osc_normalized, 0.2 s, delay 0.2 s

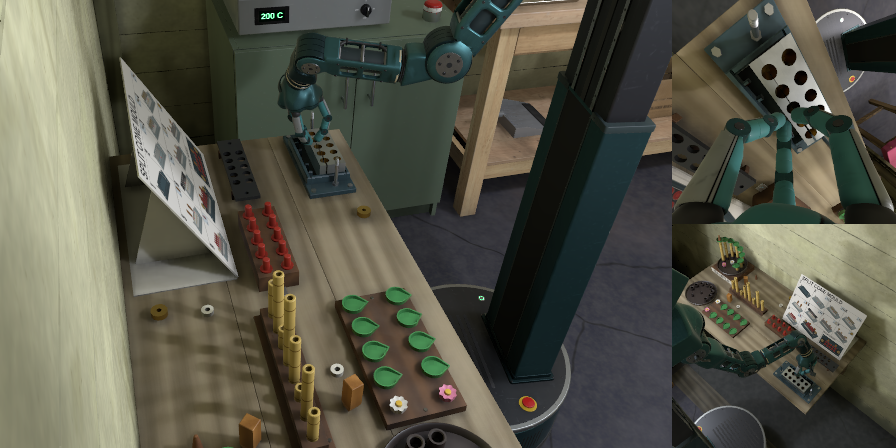R 479 -127 899, -21 -1 -98, -56 82 11, 4, tips 0 -7 152, 16 9 153, -4 3 152. Base. Camera 672 1166 1741, -16 -75 -64, -99 16 6

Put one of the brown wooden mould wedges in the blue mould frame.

[-0.002, 0.001, 0.062, 0.000, 0.000, 0.000, 0.93, 0.000, -0.146, 0.054, -0.015, -0.006, 0.001, -0.176, 0.103, 0.090, 0.000, 0.000, 0.000]
